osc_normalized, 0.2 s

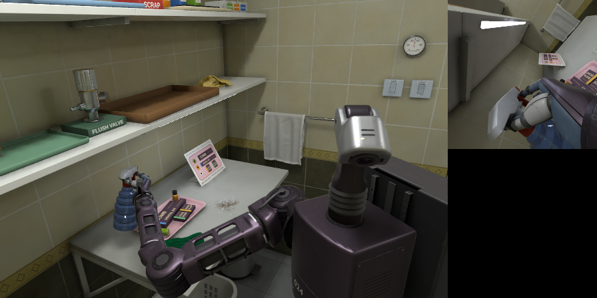R 408 -637 1095, 59 -78 18, -77 -62 -14, 58, tips 21 8 107, 21 67 109, 8 90 104, -15 92 101, -17 40 87. Base. Camera 429 375 1564, -32 -87 -37, -93 36 -4

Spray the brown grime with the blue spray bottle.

[0.229, 0.075, 0.037, -0.125, 0.190, 0.207, -0.07, 0.000, 0.000, 0.000, 0.000, 0.000, 0.000, 0.000, 0.000, 0.000, 0.000, 0.000, 0.000, 0.000, 0.000, 0.000, 0.000, 0.000, 0.000]
